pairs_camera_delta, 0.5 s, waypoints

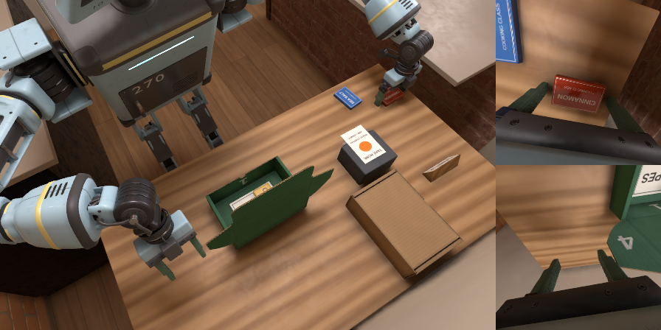R -138 217 702, 31 71 63, 80 -55 24, 70. L 496 -243 1093, 6 47 88, 85 -48 20, 110. Base. Camera 1668, -6 -47 -88

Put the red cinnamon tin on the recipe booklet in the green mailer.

R: position x=+0 y=+0 z=+0 | L: position x=+0 y=+0 z=+0 grip=-31 | base forward=+0 left=+0 turn_left=+0.0
